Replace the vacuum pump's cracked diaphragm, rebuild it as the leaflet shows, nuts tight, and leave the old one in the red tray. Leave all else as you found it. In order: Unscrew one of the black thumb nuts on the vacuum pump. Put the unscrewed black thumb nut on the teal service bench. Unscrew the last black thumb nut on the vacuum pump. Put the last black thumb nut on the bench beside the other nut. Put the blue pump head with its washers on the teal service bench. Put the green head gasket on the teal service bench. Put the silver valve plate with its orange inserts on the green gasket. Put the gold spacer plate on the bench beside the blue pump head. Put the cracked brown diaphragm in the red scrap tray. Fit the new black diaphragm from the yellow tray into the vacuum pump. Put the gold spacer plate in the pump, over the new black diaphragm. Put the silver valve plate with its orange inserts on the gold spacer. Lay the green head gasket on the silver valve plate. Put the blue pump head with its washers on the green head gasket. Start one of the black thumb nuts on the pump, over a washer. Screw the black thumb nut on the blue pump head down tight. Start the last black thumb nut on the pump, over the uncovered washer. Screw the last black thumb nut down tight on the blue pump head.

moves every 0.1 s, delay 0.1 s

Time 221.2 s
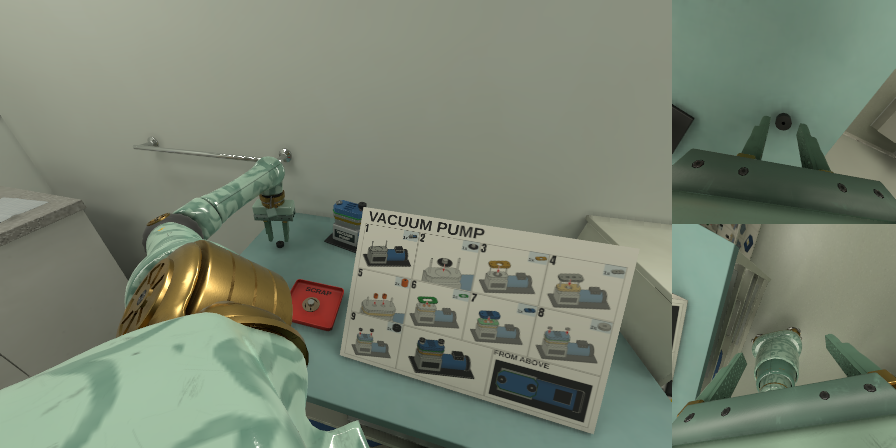C533 R600585228501600500540500408110e597524155 L455619406501600501400501504038e427568339 E567533

hold
hold
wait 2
L500506502501500500500
L500513503501501500500
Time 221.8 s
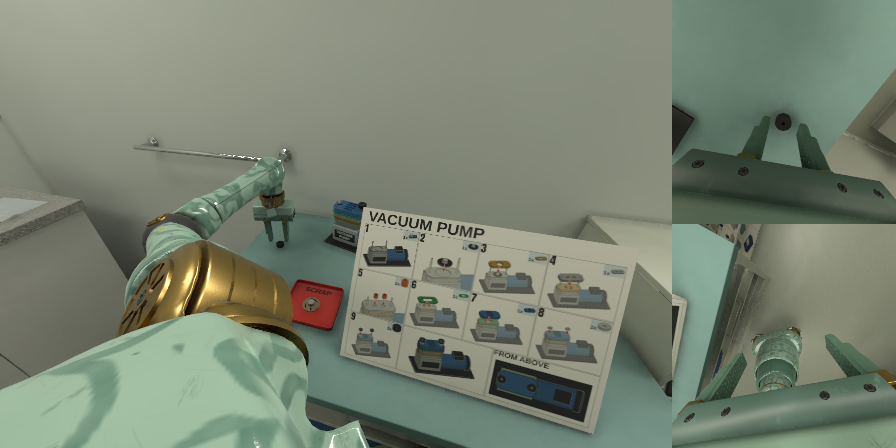C533 R600585228501600500540500408110e597524155 L455619406501600501400501504038e427568339 E567533

L500515502
L500513501
L500507500
hold
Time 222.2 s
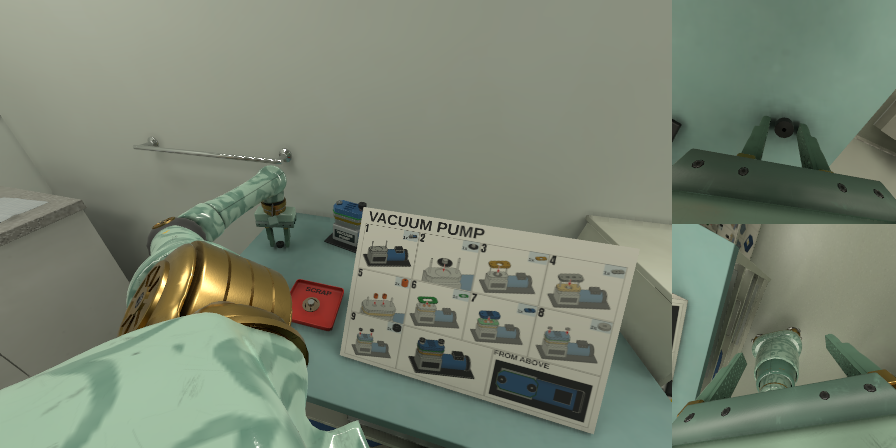C533 R600585228501600500540500408110e597524155 L455625407501600501400501505038e428570339 E567533

hold
L499500500500500500481
hold
hold
hold
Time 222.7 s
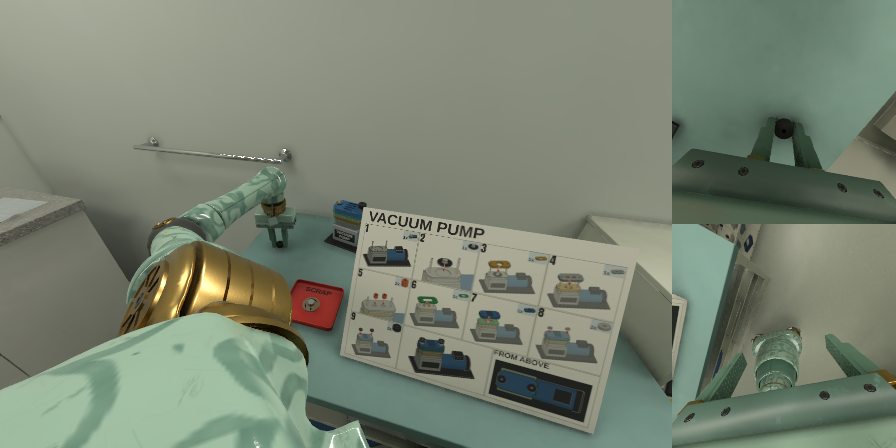C533 R600585228501600500540500408110e597524155 L455625407501600501400501505023e428570339 E567533

hold
L500499499500500500493
L500499499500500500504
hold
L500500500
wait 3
L501487500500498500500
L504474501500495500500
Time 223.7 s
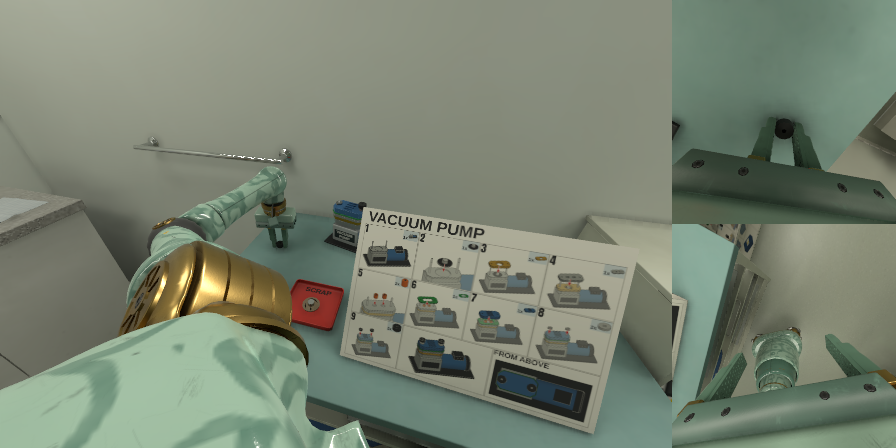C533 R600585228501600500540500408110e597524155 L455625407501600501400501505024e428569339 E567533

L513464504500487500500
L522457507500478500500
L528454508500469500500
L530454509500463500500
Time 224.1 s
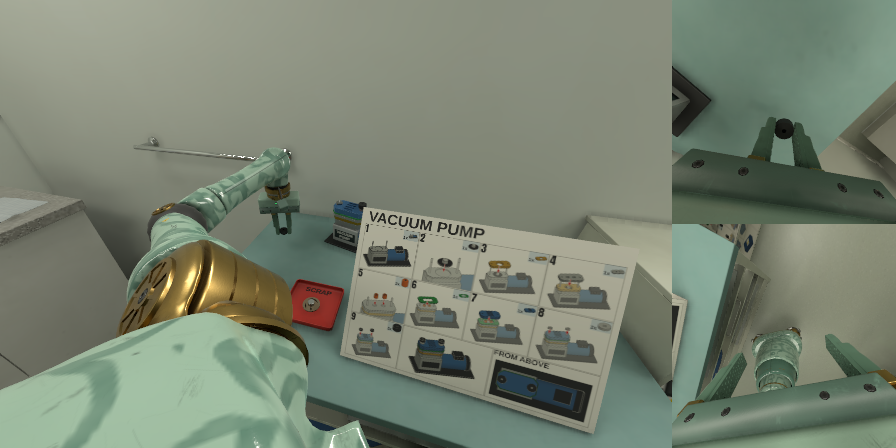C533 R600585228501600500540500408110e597524155 L461610409501600502401501485024e429563343 E567533

L532458510500459499500
L535462511500457499500
L540468512500456499500
L544475513500458499500
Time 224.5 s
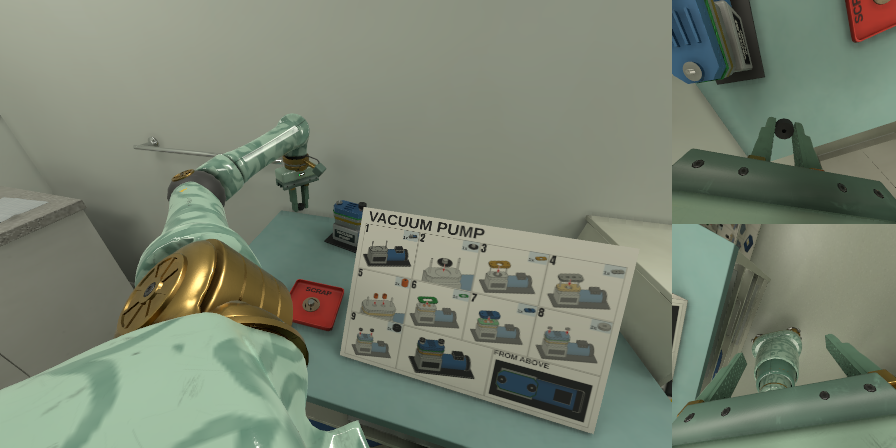C533 R600585228501600500540500408110e597524155 L475592413501600502427502432024e439550351 E567533

L546482514500463500500
L546489513501470500500
L537495511501480499500
L524498508501489499500
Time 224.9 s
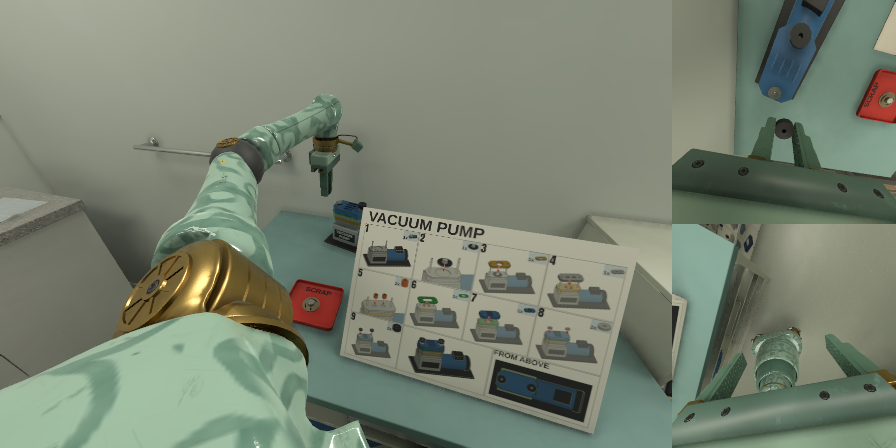C533 R600585228501600500540500408110e597524155 L494583419500600501475501403024e457539358 E567533

L511499504e514490500
hold
L499499500
hold
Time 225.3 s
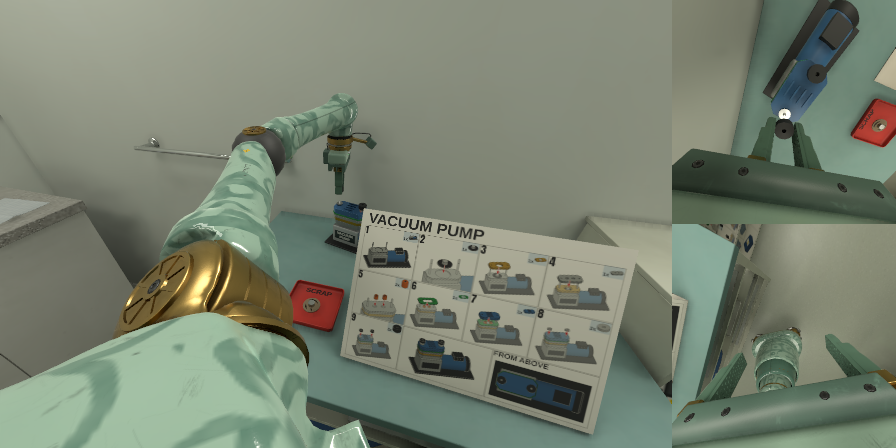C533 R601586228501600500540500408110e597524156 L502583422501600502484502401024e465536359 E567533

hold
hold
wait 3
L499499500
hold
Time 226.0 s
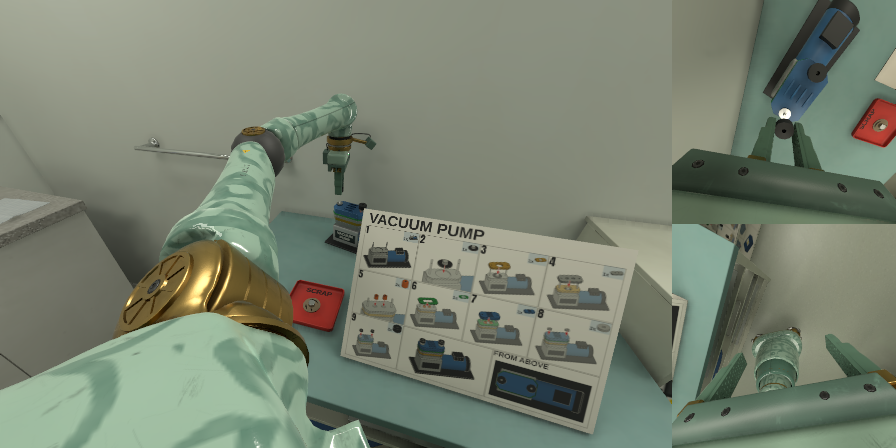C533 R601586228501600500540500408110e597524156 L501584422501600502484502401024e465536359 E567533

hold
hold
L500509499
L501518499
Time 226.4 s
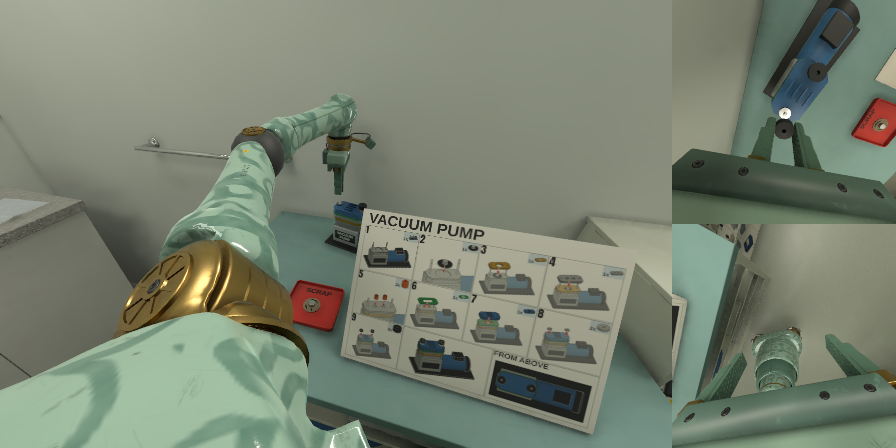C533 R601586228501600500540500408110e597524156 L501585422501600502484502401024e464536359 E567533

L501517499
L500512499
L500508499
L500505500
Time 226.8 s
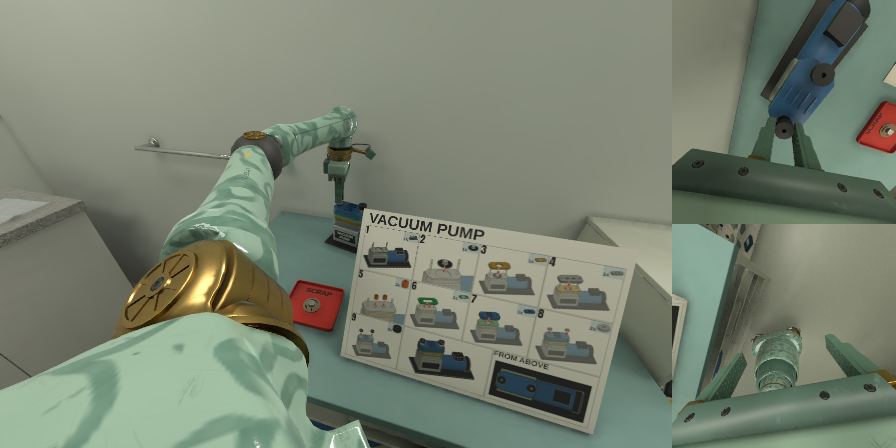C533 R601586228501600500540500408110e597524156 L501591422501600502484502401024e464538359 E567533

L499503500
hold
Le501496500
hold
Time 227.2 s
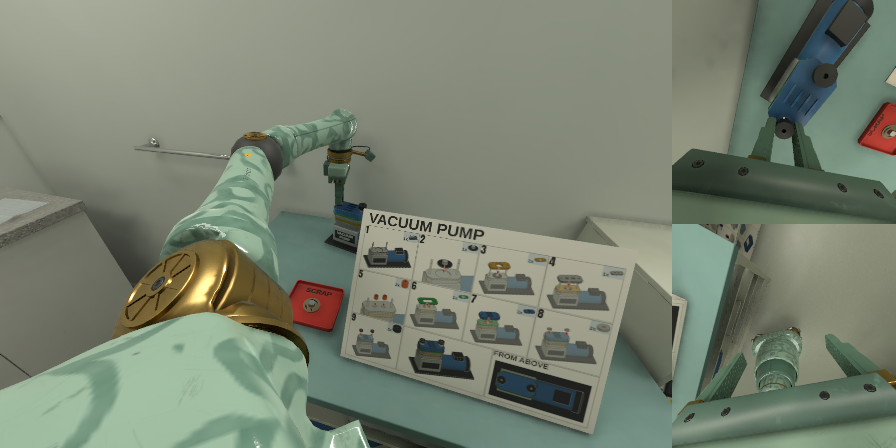C533 R601586228501600500540500408110e597524156 L501592422501600502484502401024e464538359 E567533

hold
L500500499500524500500
L499500499500548500500
L499500499500556501500
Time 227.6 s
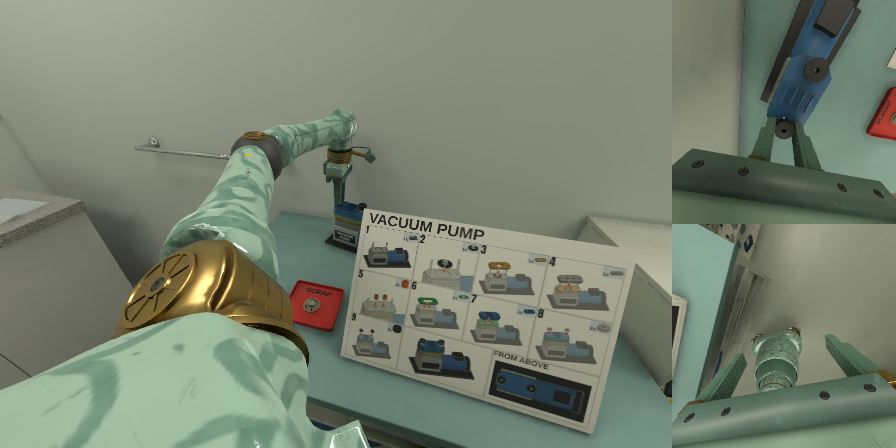C533 R601586228501600500540500408110e597524155 L502592422501600502460502408024e464538359 E567533

L499501499500557501500
L499501499500559501500
L499501499500559501500
L499501499500558501500
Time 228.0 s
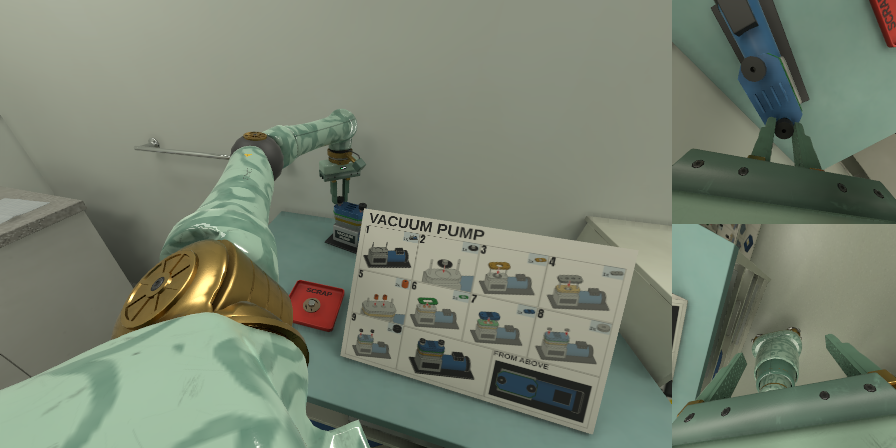C533 R601586228501600500540500408110e597524156 L502592422501600502404502471024e464538359 E567533

L499501499500559501500
L498501499500558502500
L498501500500558502500
L498501500500558502500
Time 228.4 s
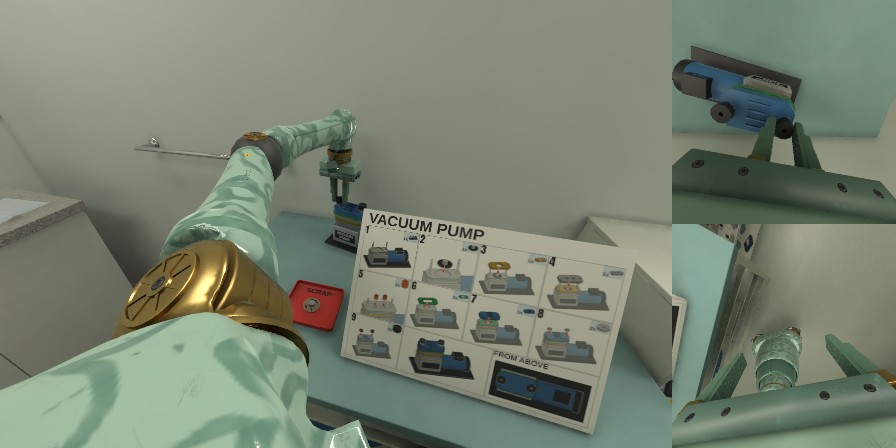C533 R601586228500600500540500408110e597524156 L502592422502600502423500563024e464538359 E567533

L499501500500559501500
L499501500500559501500
L499501500500559502500
L499501500501558502500
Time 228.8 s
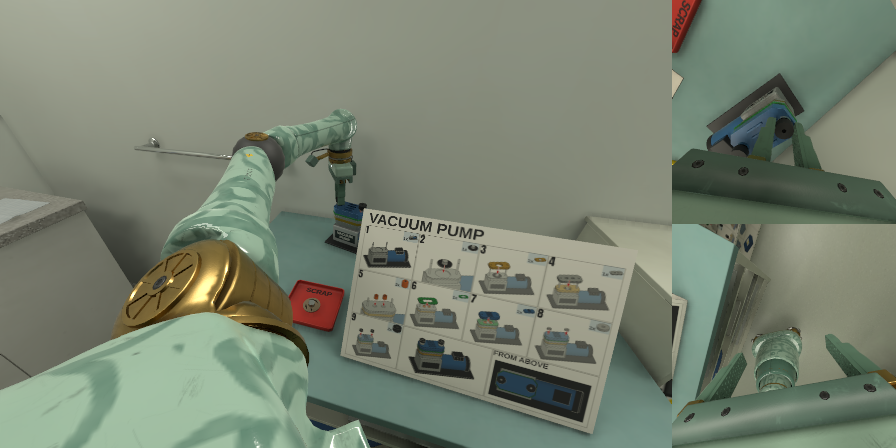C533 R601586228501600500540500408110e597524156 L502592422502600501489499599024e464538359 E567533

L499501500501558501500
L499501500500559501500
L499501500500558501500
L499501500500559501500
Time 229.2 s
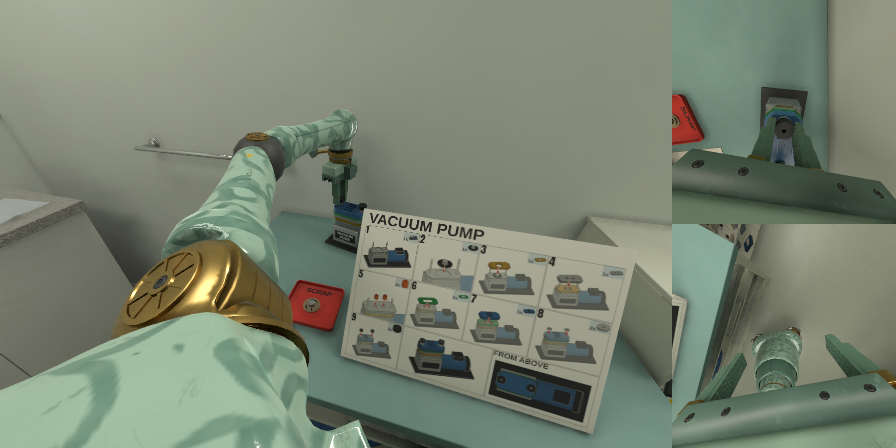C533 R601586228501600500540500408110e597524156 L502592422501600501576498564024e465539359 E567533

L499501500500555501500
L499501500500540500500
L499501500500520500514
L499501500500487500508
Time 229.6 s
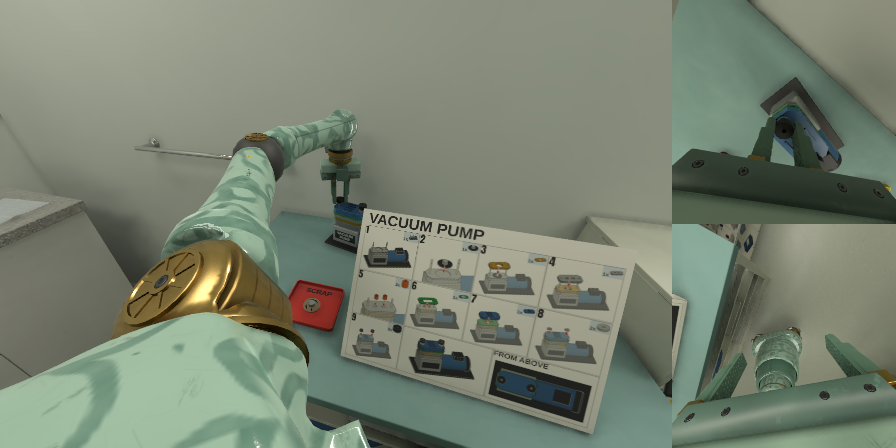C533 R601586228501600500540500408110e597524156 L502592422501600501599499513025e464539359 E567533

L499500500500456500500
L500499500500443500500
L500499500501442500500
L500500500500442499500
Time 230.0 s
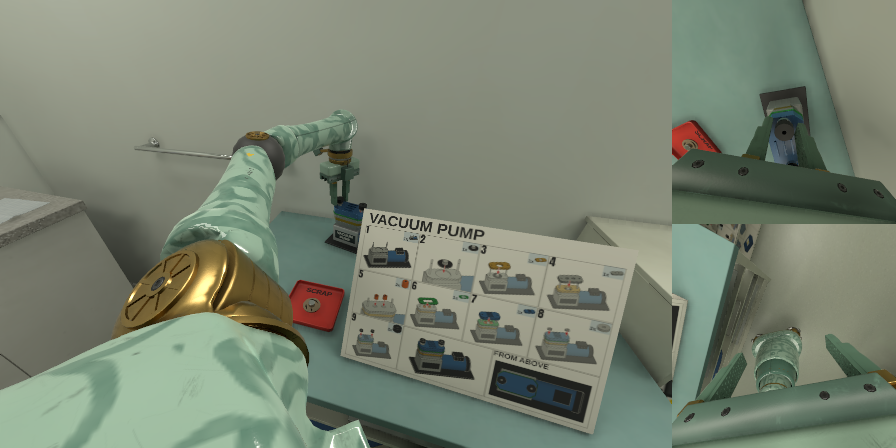C533 R601586228501600500540500408110e597524156 L502593422501600501572499569032e465538359 E567533

L500500499500442499500
L500499499500441500500
L499499499500441500500
L499499500500442499500
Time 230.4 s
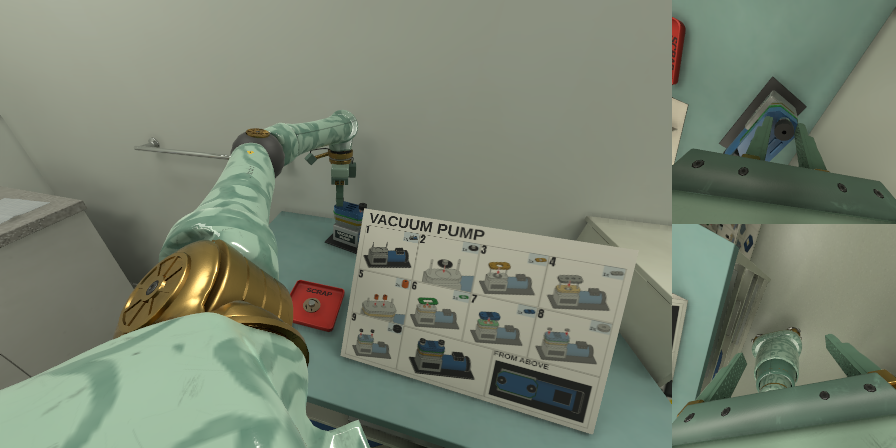C533 R601586228501600500540500408110e597524156 L502593422500600502481498598032e464536359 E567533

L499499500500442499500
L500500500500441499500e504491499
L500500499500441499500
L500498499500441500500
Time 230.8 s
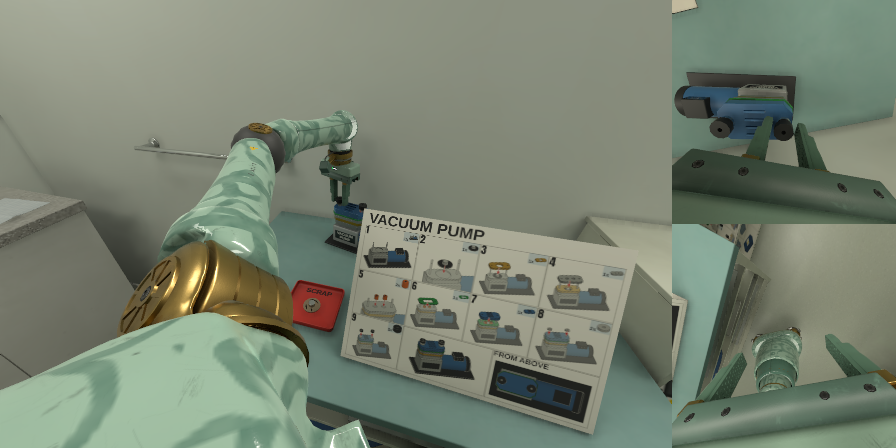C533 R601586228501600500540500408110e597524156 L502593422501600502412500547032e465534358 E567533

L499499499500441500500
L500500500500441499500
L500500500500442499500
L500499500500442499500
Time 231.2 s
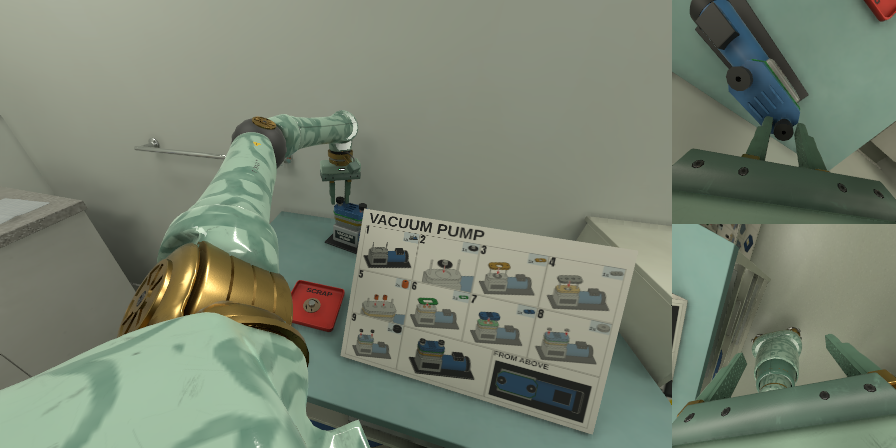C533 R601586228501600500540500408110e597524156 L502593422501600502404501471032e466532358 E567533

L499499499500444499500
L500499499500458500500
L500500500500473500487
L499500500500486500500
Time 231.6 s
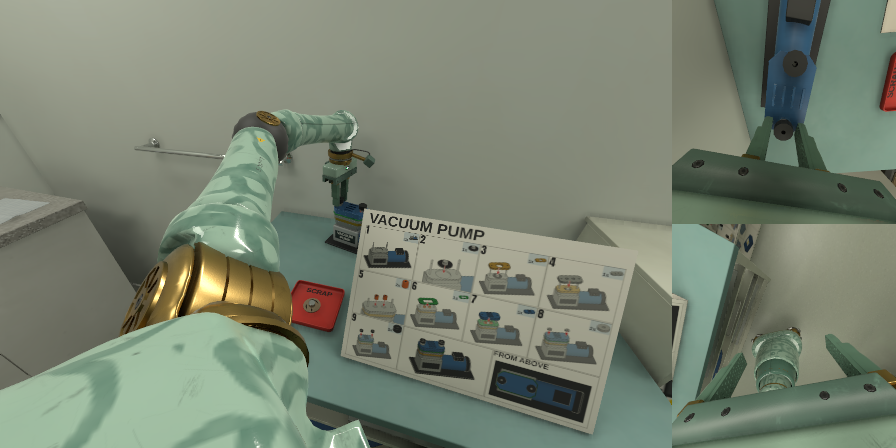C533 R601586228501600500540500408110e597524156 L502593422500600502447502415032e467530358 E567533

L499499499500499500500
L500499499500523500500
L500499499500547500500
L499499499500557500493
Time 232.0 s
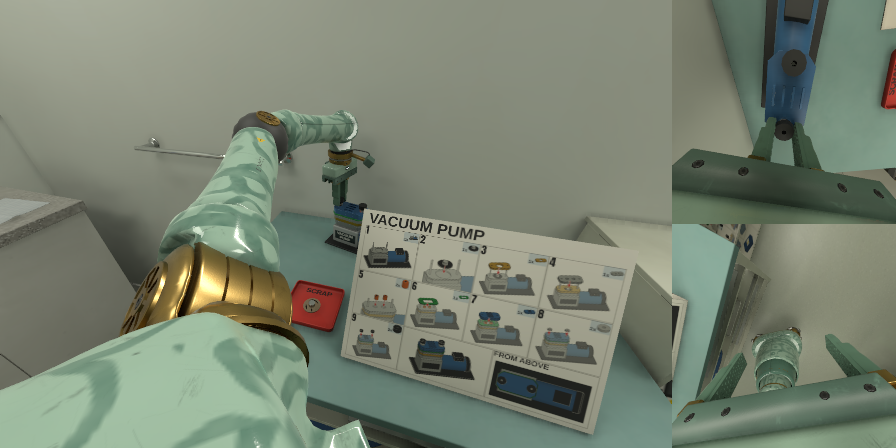C533 R601586228501600500540500408110e597524155 L502593422501600502434502425023e467530358 E567533

L499499499500558500504
L499499499500558501500
L499499499500559501500
L499499499500559501500
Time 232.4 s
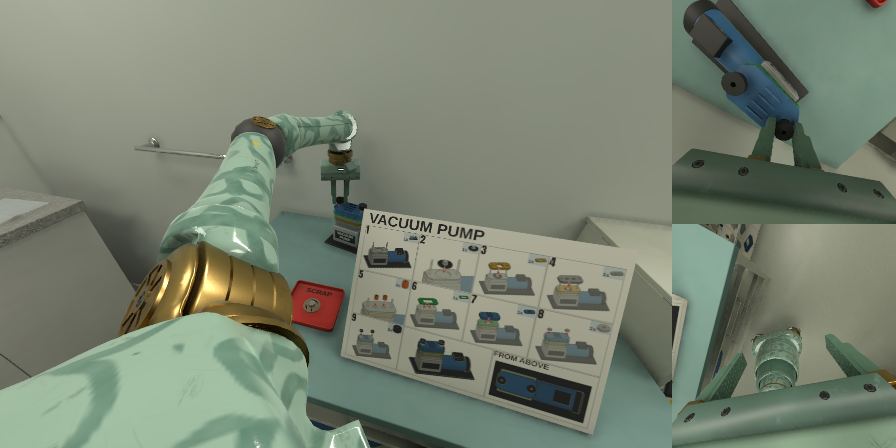C533 R601586228501600500540500408110e597524155 L502593422501600502401501515023e465532358 E567533

L499499499500559501500
L499499500500559501500
L499499500500558501500
L499499500501558501500
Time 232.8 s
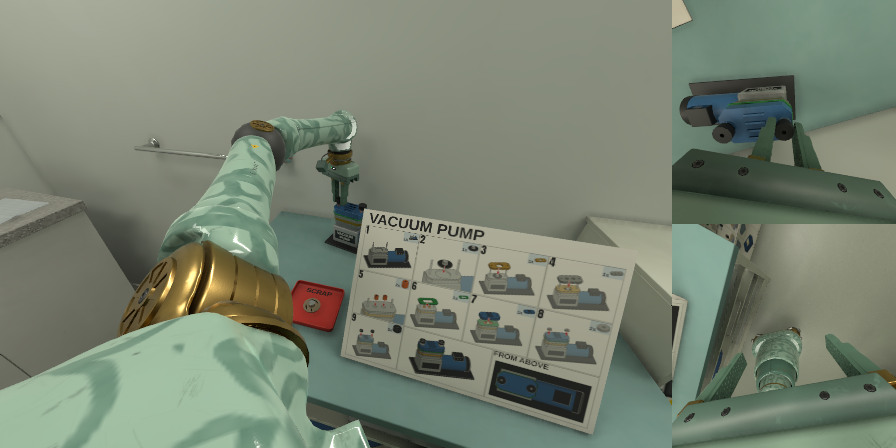C533 R601586228501600500540500408110e597524156 L502593422501600501440500580023e465533358 E567533

L499499500501559501500e497506501
L499499500501560501500
L499499500501559501500
L499499500501559501500
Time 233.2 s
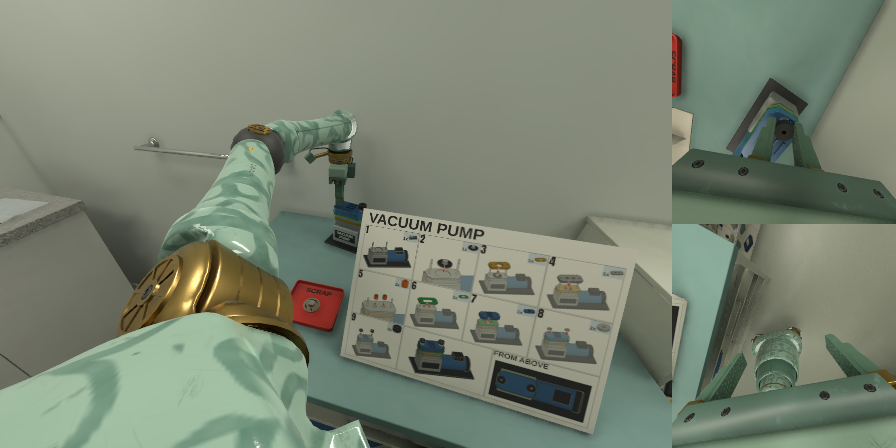C533 R601586228501600500540500408110e597524155 L502593422501600501525499597023e465535358 E567533

L499499500500558501500
L499499500500558500500
L499499500500556500500
L499499500500544500500
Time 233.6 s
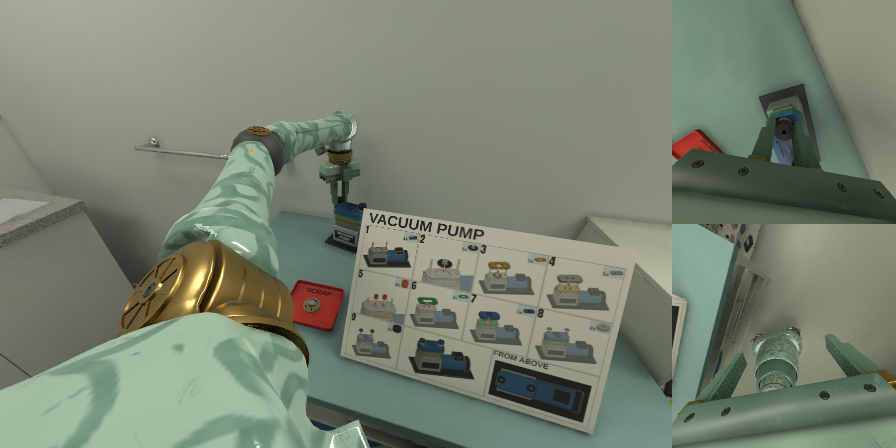C533 R601586228501600500540500408110e597524156 L502593422501600501591499541023e465536359 E567533

L499499500500529501500
L499499500500514501500
L499499500500504500500
hold
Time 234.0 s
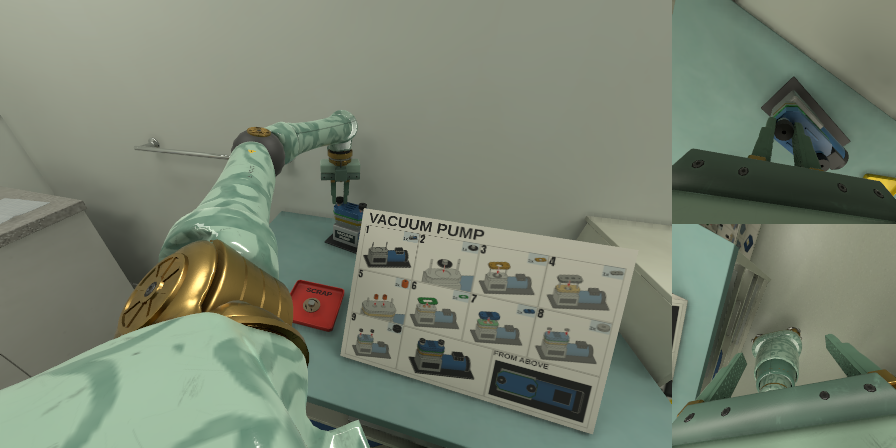C533 R601586228500600500540500408110e597524156 L502593422501600501600499506023e465536359 E567533

hold
L499499500500475500514
L499499500500450500508
L500499500501441499500e497500500
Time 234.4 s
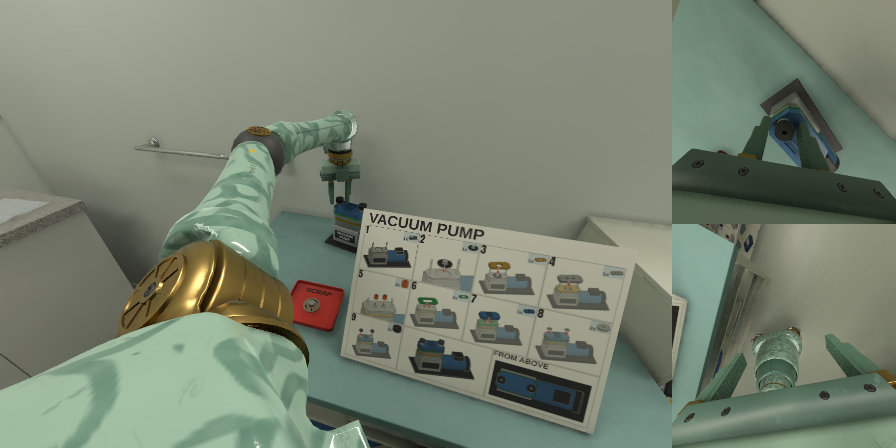C533 R601586228501600500540500408110e597524155 L501593422500600501595499530037e465536359 E567533

L500499499501441499500
L499500499500441499500
L500500500499442499500
L500499500499442500500
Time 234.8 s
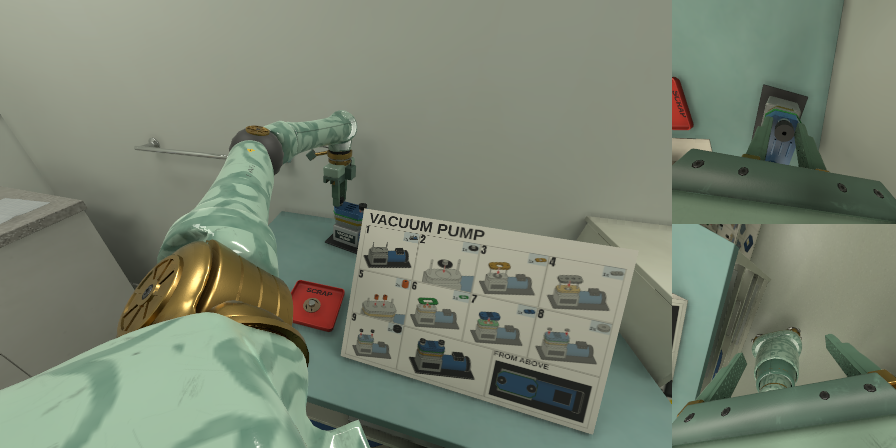C533 R601586228501600500540500408110e597524156 L501593422501600502536498593031e464536359 E567533

L500499499500441500500
L500499499500441499500e499499500
L499500499500442499500
L500500500500442500500
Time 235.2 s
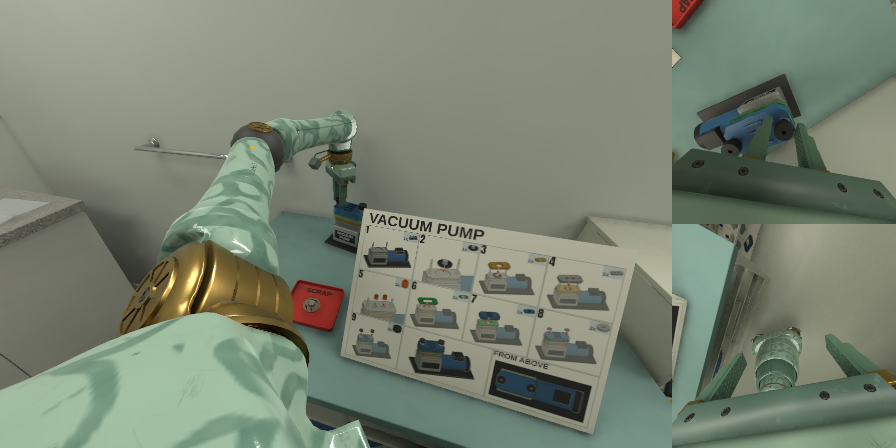C533 R601586228501600500540500408110e597524156 L501593422501600502450499587031e465534358 E567533

L500499500500441500500
L500499499500442499500
L500499499500442499500
L499499500500441499500e501499501
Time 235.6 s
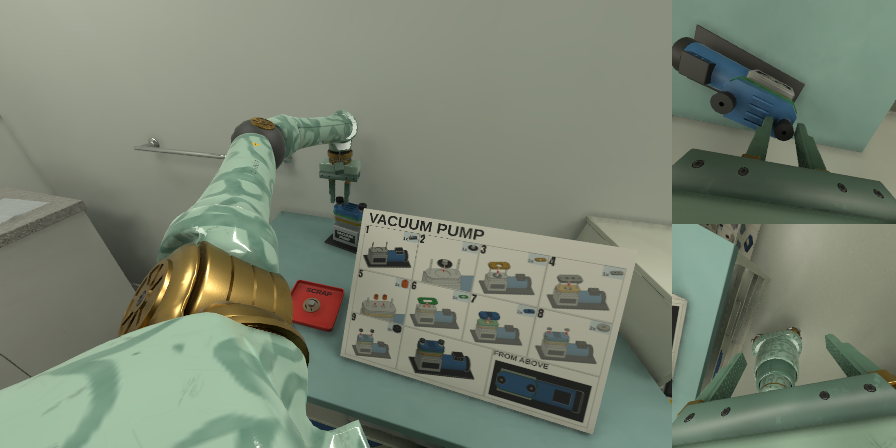C533 R601586228501600500540500408110e597524156 L502593422501600502401500515031e466532358 E567533

L499499500500442500500
L499500499500442500500
L500499499500444499500
L500499500500457499500
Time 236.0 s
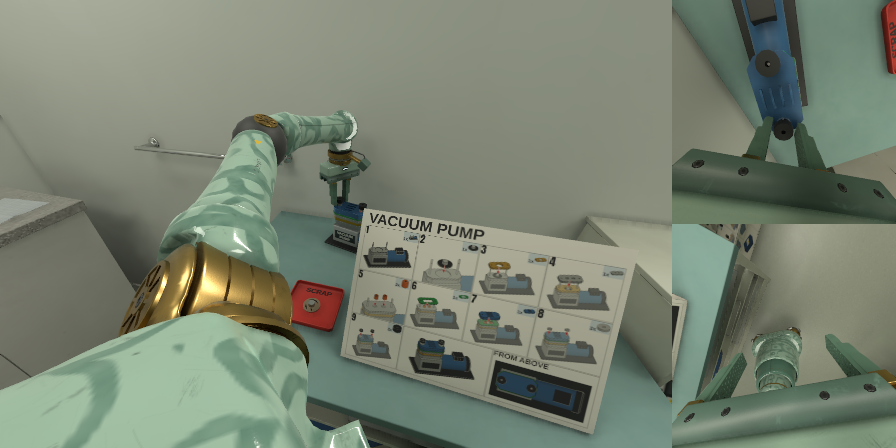C533 R601586228501600500540500408110e597524155 L501593422500600501426501433031e466531358 E567533

L500500500500473500487
L500500500500486500500
L500500499500499500500
L499500499500524500500
